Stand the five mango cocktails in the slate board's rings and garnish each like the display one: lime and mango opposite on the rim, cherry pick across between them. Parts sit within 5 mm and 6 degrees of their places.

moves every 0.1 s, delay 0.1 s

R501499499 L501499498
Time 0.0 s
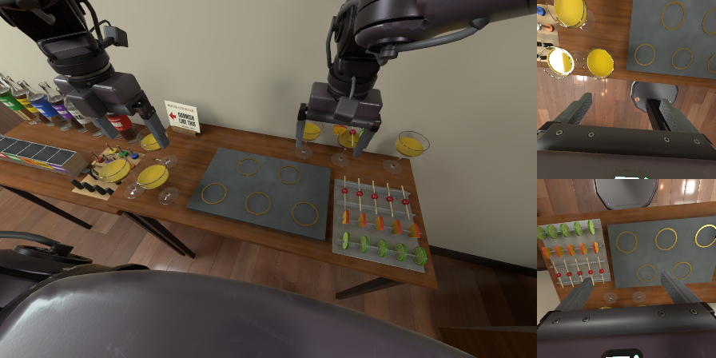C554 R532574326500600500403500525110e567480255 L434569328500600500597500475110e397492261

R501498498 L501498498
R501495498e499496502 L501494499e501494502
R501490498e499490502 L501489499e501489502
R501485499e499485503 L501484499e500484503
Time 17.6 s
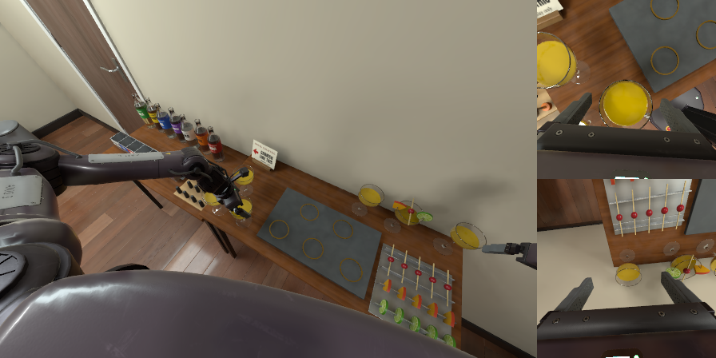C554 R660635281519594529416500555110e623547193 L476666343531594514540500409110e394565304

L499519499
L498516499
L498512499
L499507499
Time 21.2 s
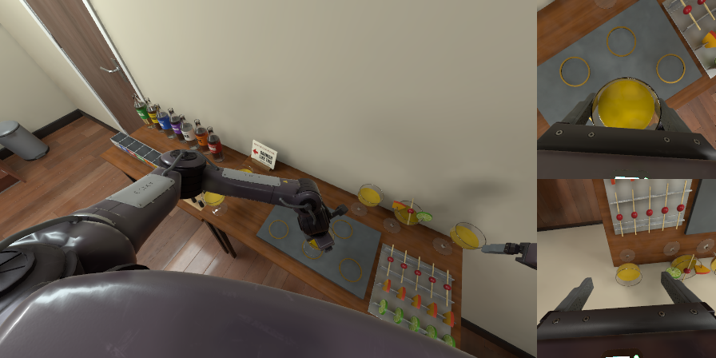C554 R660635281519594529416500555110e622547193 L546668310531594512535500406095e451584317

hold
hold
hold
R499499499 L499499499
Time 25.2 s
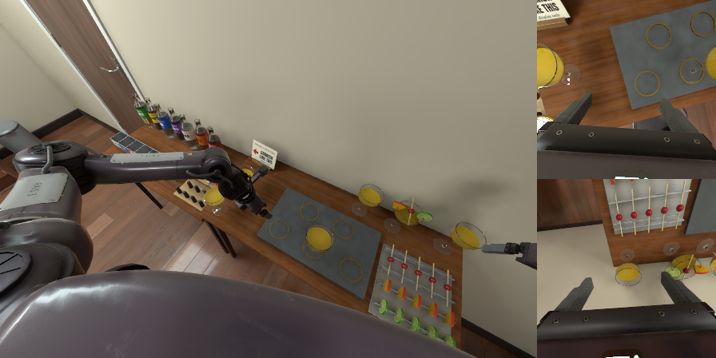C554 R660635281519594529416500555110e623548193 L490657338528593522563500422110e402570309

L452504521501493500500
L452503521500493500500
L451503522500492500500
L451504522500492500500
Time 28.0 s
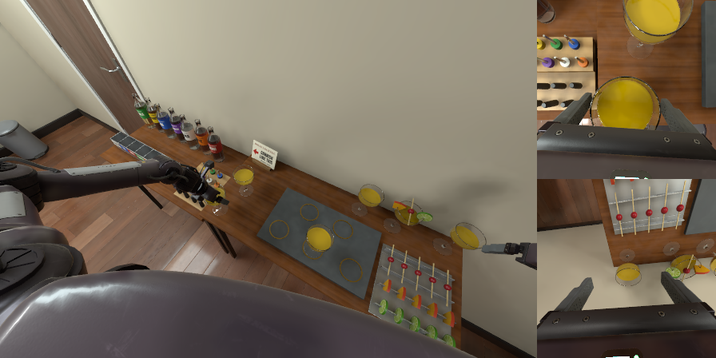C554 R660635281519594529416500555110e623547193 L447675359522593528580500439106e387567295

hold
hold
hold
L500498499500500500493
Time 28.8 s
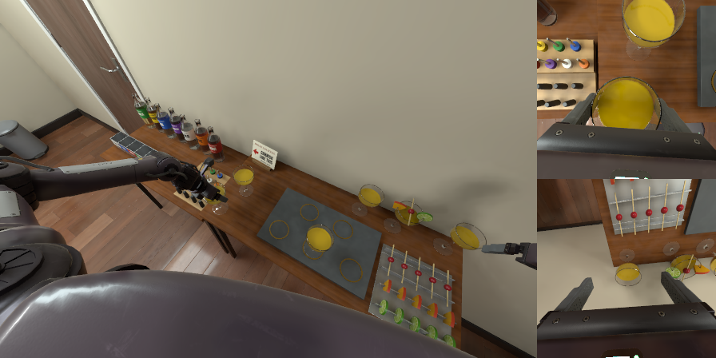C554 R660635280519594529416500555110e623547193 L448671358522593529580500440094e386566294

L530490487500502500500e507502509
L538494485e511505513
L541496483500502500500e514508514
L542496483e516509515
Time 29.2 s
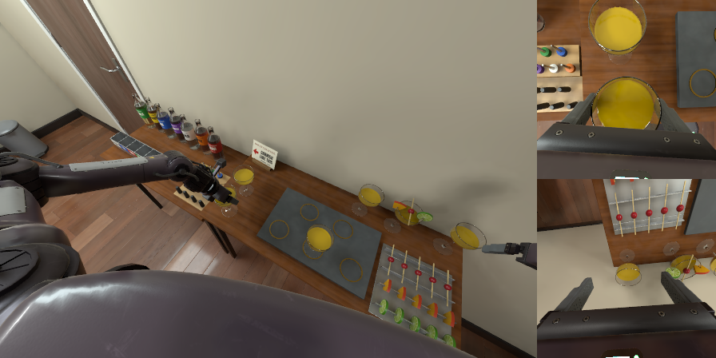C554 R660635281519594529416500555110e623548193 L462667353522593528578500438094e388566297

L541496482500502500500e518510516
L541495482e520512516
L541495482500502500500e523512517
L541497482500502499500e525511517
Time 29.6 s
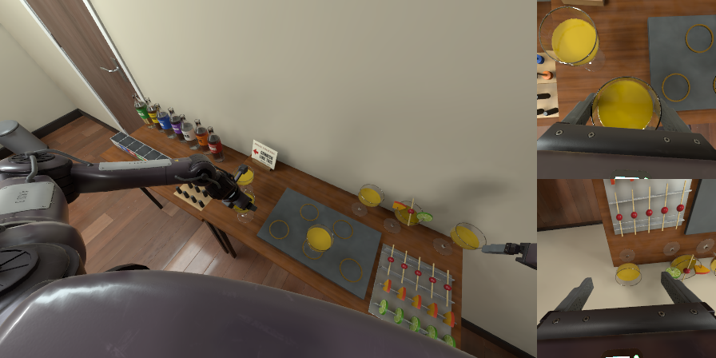C554 R660635280519594529416500555110e623547193 L480666345523593528577500436094e396571304

L541497482500502499500
L541498482500502500500
L541499483500502500500
L540500483
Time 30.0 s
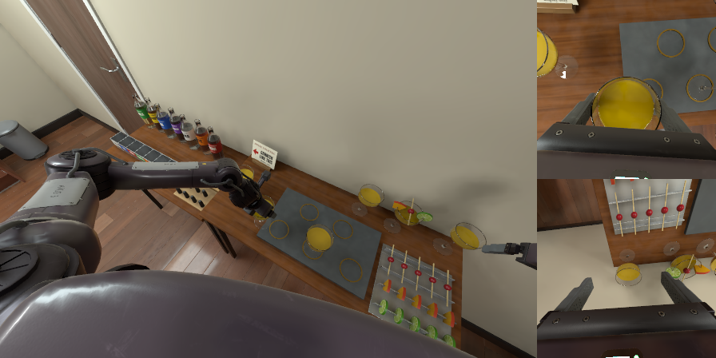C554 R660635280519594529416500555110e622547193 L498665337524593527575500433094e407576310

L534501485500501500500
L526502488500502500500e526507508
L515505492
L505508496
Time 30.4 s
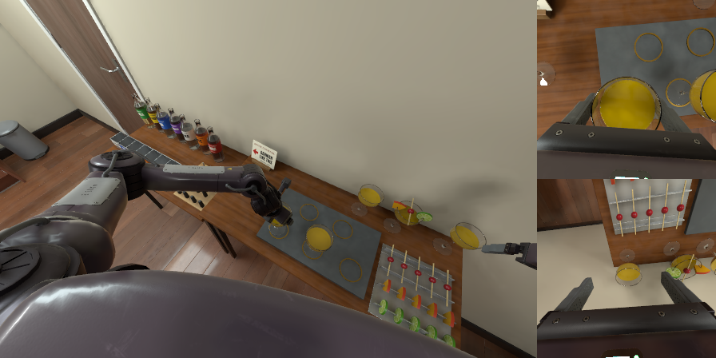C554 R660635280519594529416500555110e622547193 L511667332524593526573500432094e420581314

L500506498
hold
hold
hold
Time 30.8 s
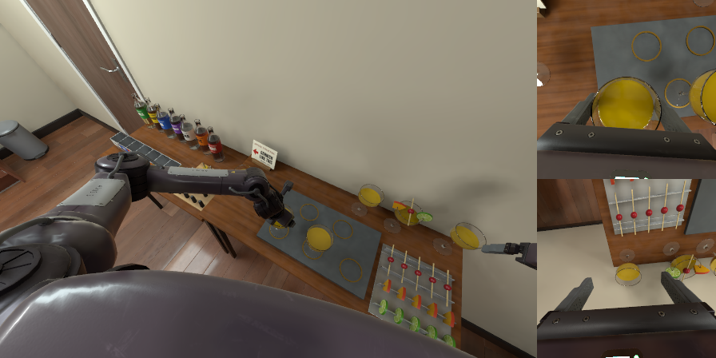C554 R660635280519594529416500555110e622547193 L513669331524593526573500432094e422583314

L499499499
L499500499
L498502499
L498503499
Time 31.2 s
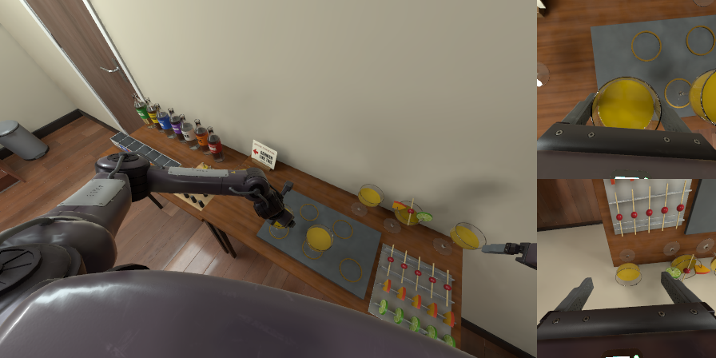C554 R660635281519594529416500555110e622547193 L513670331524593526573500432094e422583314

L498503499
L499502499
hold
hold
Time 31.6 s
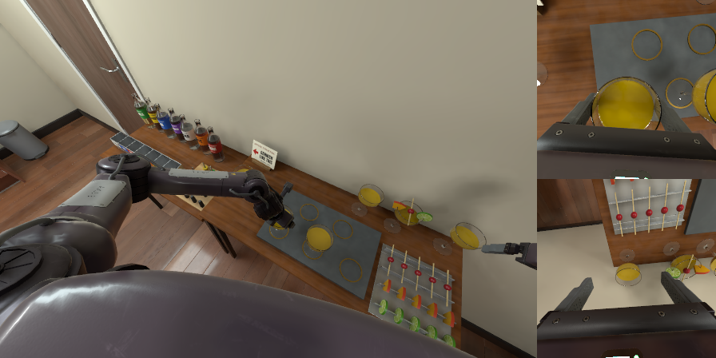C554 R660635281519594529416500555110e622547193 L513671331524593526573500432094e422583314

hold
L499501500501500500507
L499503500
L498504499
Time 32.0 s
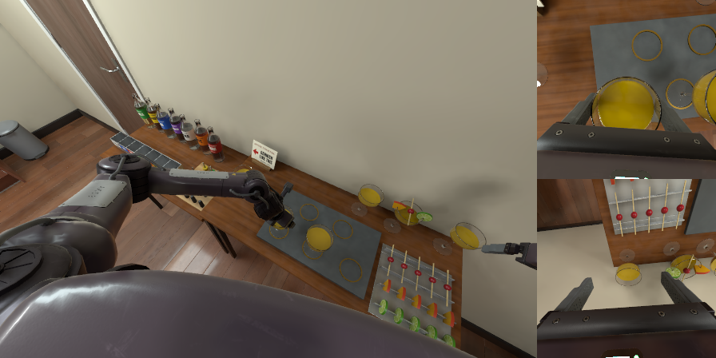C554 R660635281519594529416500555110e622547193 L513671331524593527573500432094e422584314

L498506499500500500510
L499506499499500500504
hold
hold
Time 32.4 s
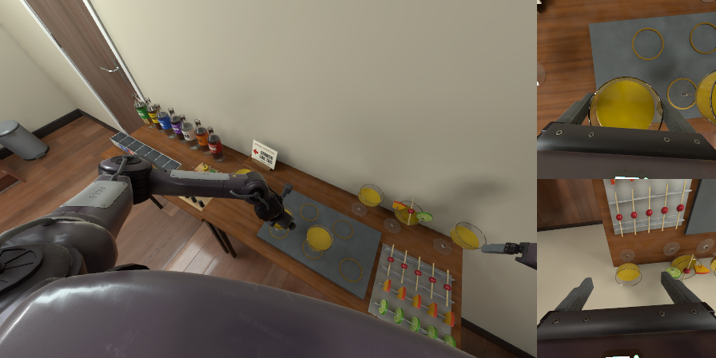C554 R660635281519594529416500555110e622547193 L513673331524593526573500432104e423584314

hold
hold
L498498499501500500512
L498489499
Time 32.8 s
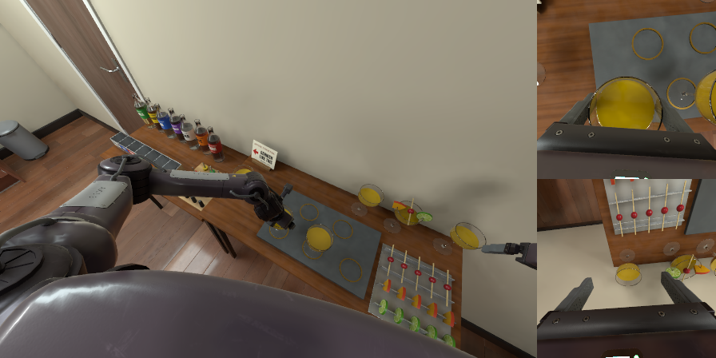C554 R660635281519594529416500555110e622547193 L513673331524593526573500432098e423584314

L499478500
L498468501e499488506
L496463504e498485507
L488472514499499500500e492485504
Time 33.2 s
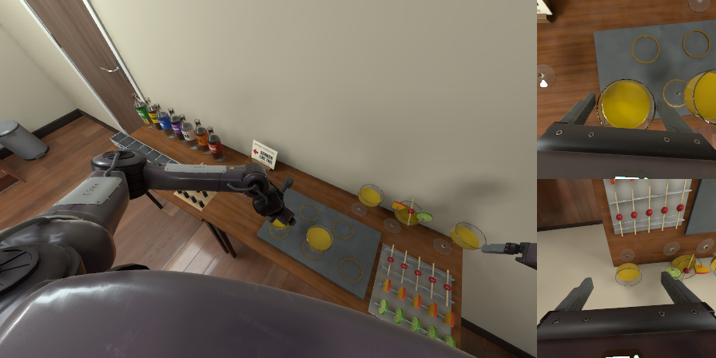C554 R660635281519594529416500555110e622547193 L513663332524593527573501432098e421581315

L479484525
L473492534
L470496538500499501500
L469498540
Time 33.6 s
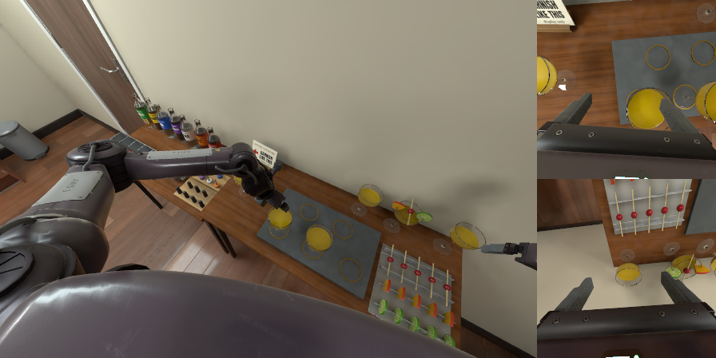C554 R660635281519594529416500555110e622547193 L505656342524593526574500433110e415575315

L469501540
L469504539499499500500
L470505539
L470505539500499500500e500494503
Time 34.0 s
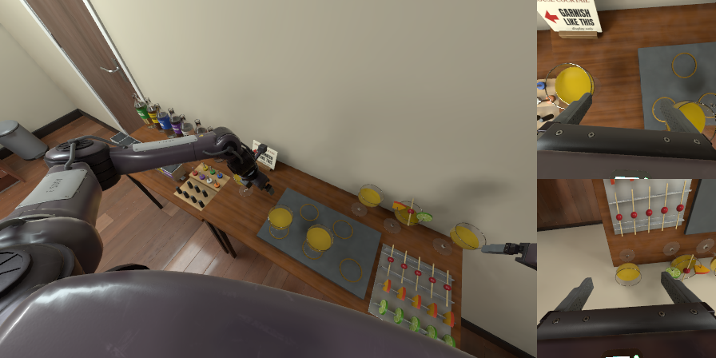C554 R660635281519594529416500555110e622547193 L491657362523594526575500434110e410572313

L470505539500499501500
L471505536
L475504531500499500500
L482503521
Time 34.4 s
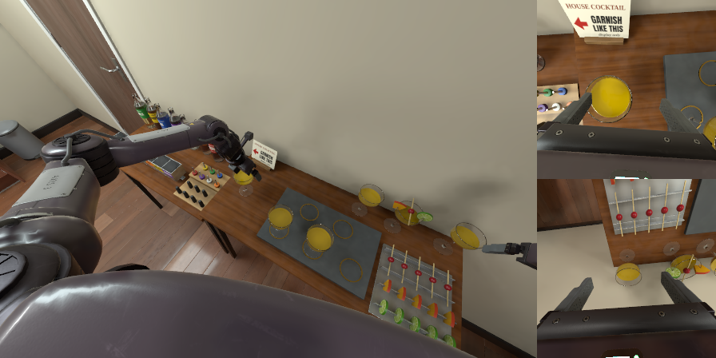C554 R660635280519594529416500555110e622547193 L481659377522594525575500434110e410570314

L490501511
L496500503
L498499500
hold
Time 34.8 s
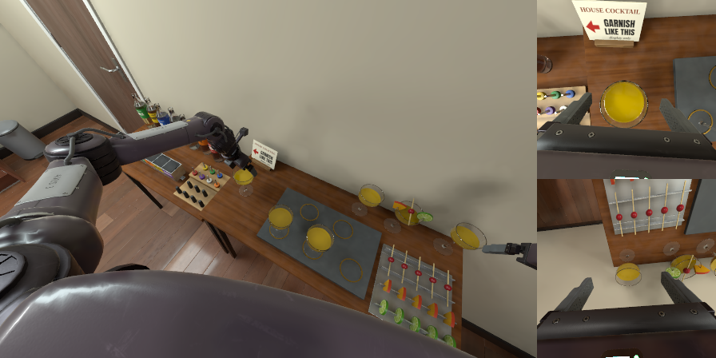C554 R660635280519594529416500555110e622547192 L476660383522594526576500435110e411570315

hold
hold
hold
L497505498
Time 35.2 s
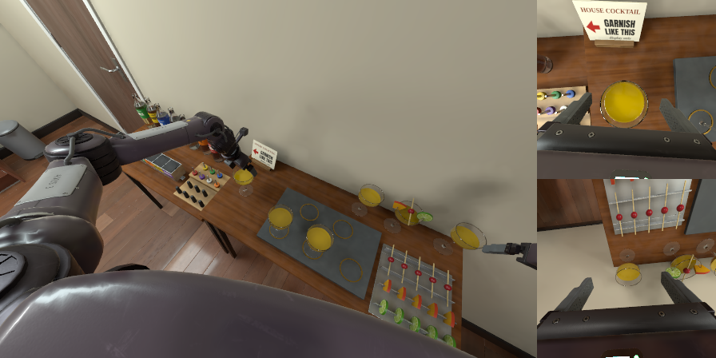C554 R660635280519594529416500555110e622547193 L476660384522594526576500435110e411570315

L497510498
L497516498
L498519500
L499521499
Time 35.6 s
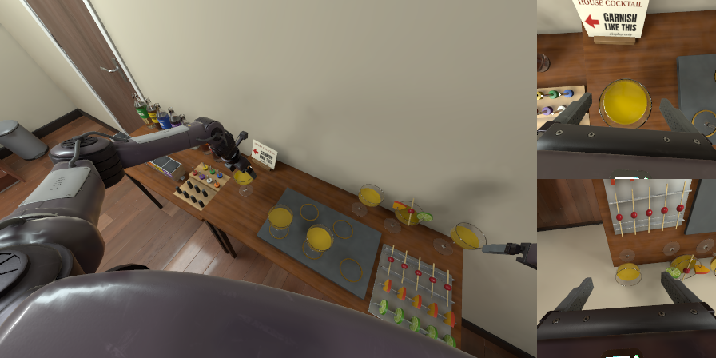C554 R660635280519594529416500555110e622547193 L475666383522594526576500435110e412572315

L499520499
L499517499
L499513499
L499507499
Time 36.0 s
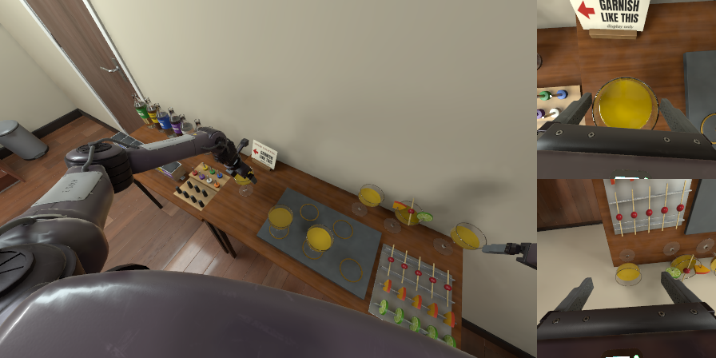C554 R660635280519594529416500555110e622547192 L475673383522594525576500435110e415576314

hold
hold
L499499499500500500479
hold
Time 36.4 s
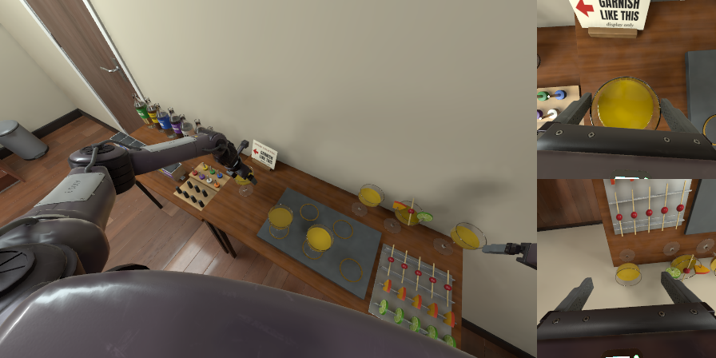C554 R660635280519594529416500555110e622547193 L475675383522594526576500435110e415577314

hold
hold
hold
hold
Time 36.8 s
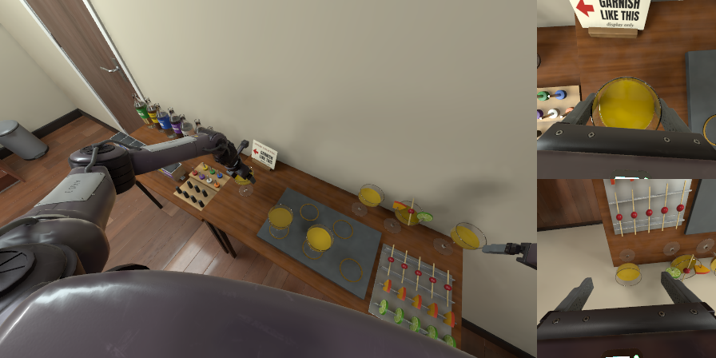C554 R660635280519594529416500555110e622547193 L475675383521594526576500435094e416577314

L499498499
L499491498500500500493e500492503
L501482498500500500504e498490503
L508481496
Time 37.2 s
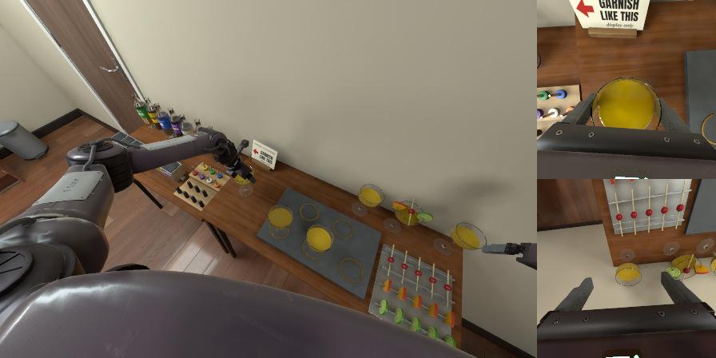C554 R660635280519594529416500555110e622548192 L475673383521594525576500435094e415575314

L516485491
L527490487500501500500
L535493484500502500500
L539496482500502500500
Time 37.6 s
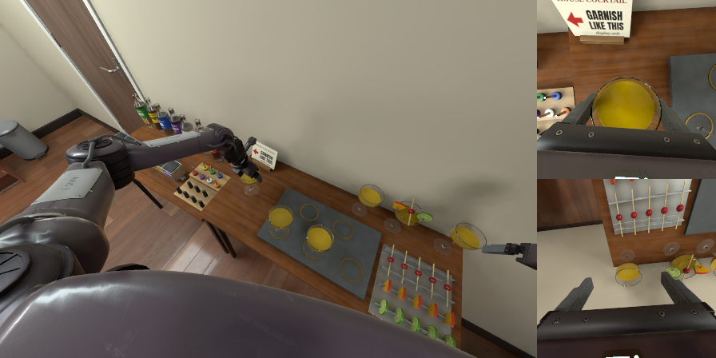C554 R660635280519594529416500555110e623547193 L485668379521594525575500434094e416574316

L540496482500502499500
L540496481500502499500e523503507
L539495481500502500500e525502507
L539495481500502500500e527503506
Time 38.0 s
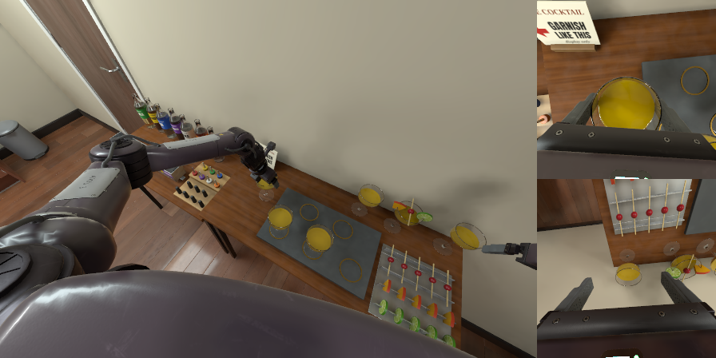C554 R660635280519594529416500555110e622547192 L502667371523594524573500432094e424576318

L539495482e529504505
L540496482500502500500e530504504
L540496482e532505503
L539497481500502500500e533504501
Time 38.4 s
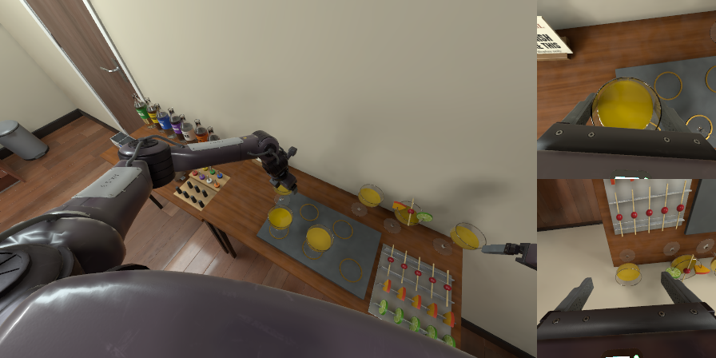C554 R660635280519594529416500555110e622547193 L518666364523594524572500430094e435578320

L539498481e534503500
L539499481500502499500
L537500482
L532500484500501500500
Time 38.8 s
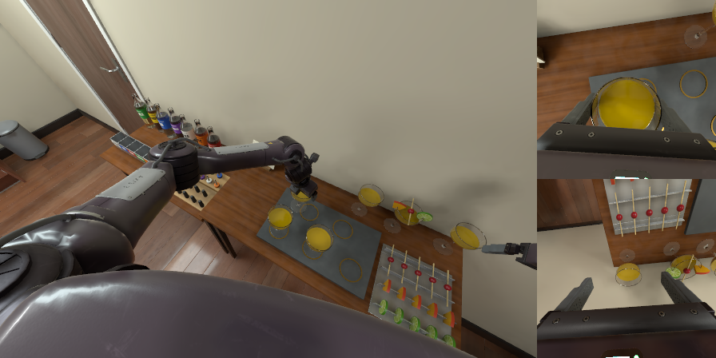C554 R660635280519594529416500555110e622547192 L538665355524594523570500428094e449579320

L525501487500501500500
L514505492
L504508496
L499505498
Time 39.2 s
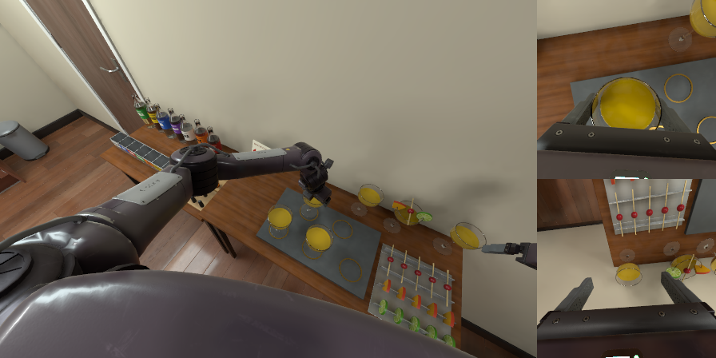C554 R659635280519594529416500555110e621547193 L547668351524595523569500428094e459581317

hold
hold
L499499499
hold
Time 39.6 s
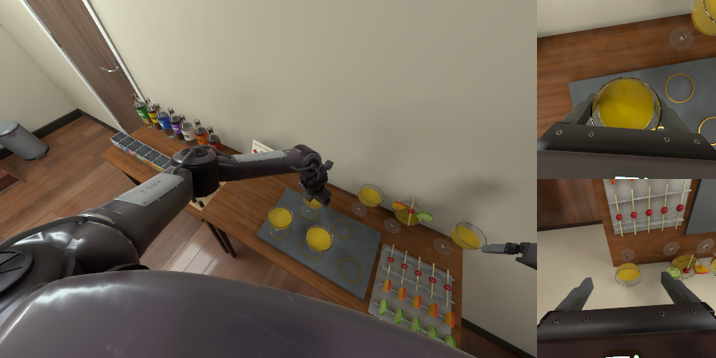C554 R660635280519594529416500555110e622547192 L547669351524594523569500428094e460582317

hold
hold
L499500500
L499502500
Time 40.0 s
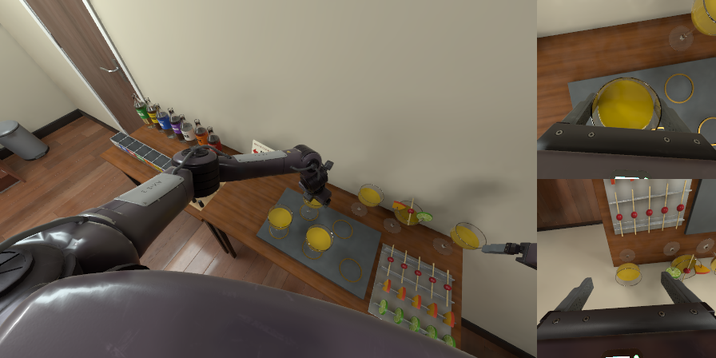C554 R660635280519594529416500555110e622547192 L547669351524594523569500428094e460582317

L499503499
L499502498
L499501498
L498500499
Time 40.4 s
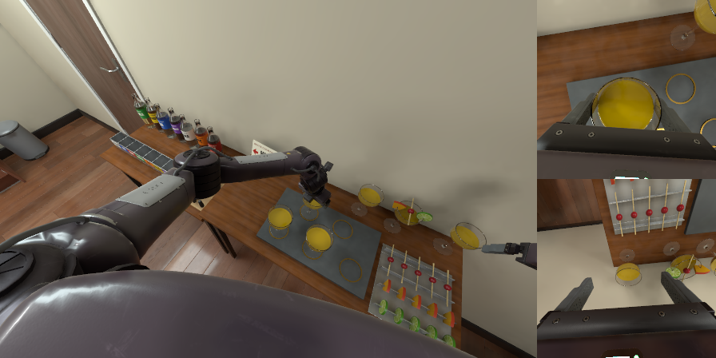C554 R660635280519594529416500555110e622547192 L548671351524594522569500427094e461583316

hold
hold
hold
hold
